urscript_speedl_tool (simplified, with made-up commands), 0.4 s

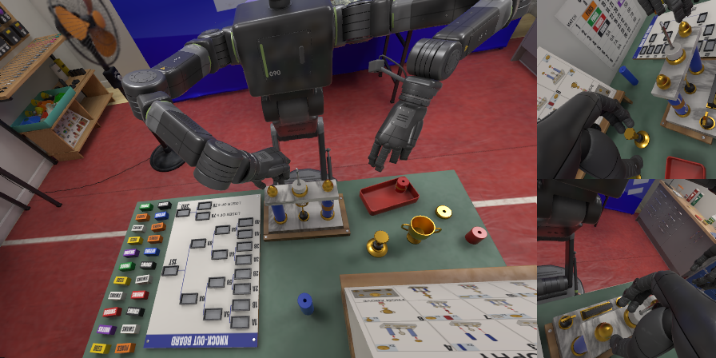R -89 514 380, -4 99 9, 75 -3 66, 38, tips 15 20 124, 24 73 125, 6 74 125, -10 40 66, -21 39 60. L 190 510 405, -1 100 1, 62 0 78, 38, tips 15 -21 124, 24 -73 125, 6 -74 126, -10 -40 66, -21 -39 59. Base. Camera 1641, -15 80 59, 98 18 0

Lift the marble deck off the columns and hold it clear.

right: speedl(in_tool([-0.004, 0.005, 0.003, -0.11, 0.09, 1.35]), a=5)
right: rq_move(152)
right: set_thumb([0.000, 0.000, 0.000])
right: set_index([0.000, 0.000, 0.000])
right: set_middle([0.000, 0.000, 0.000])
right: set_ring([0.000, 0.000, 0.000])
right: set_little([0.000, 0.000, 0.000])
left: speedl(in_tool([-0.057, 0.068, -0.002, 0.01, -0.01, 0.79]), a=5)
left: rq_move(154)
left: set_thumb([0.000, 0.000, 0.000])
left: set_index([0.000, 0.000, 0.000])
left: set_middle([0.000, 0.000, 0.000])
left: set_ring([0.000, 0.000, 0.000])
left: set_little([0.000, 0.000, 0.000])
set_base([0.000, 0.000, 0.000])
